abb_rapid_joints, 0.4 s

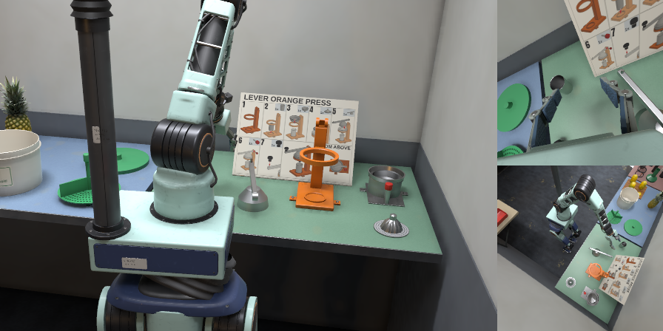R joints 16 34 19 120 28 -17 -22, 633 -2 154, 68 -1 -74, -16 -98 -14, 92. Torso joints 395. Base. Camera -994 -190 771, 92 5 -39, 7 -100 4
MoveAbsJ [16.4,34.0,19.3,120.0,28.0,-17.4,-22.1], vmax, fine, tool0;
g_MoveTo 92.1;
Set_torso [395.0];
Set_base [0.0,0.0,0.0];

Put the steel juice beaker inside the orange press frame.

MoveAbsJ [11.2,45.0,20.7,114.3,19.4,-26.4,-29.5], vmax, fine, tool0;
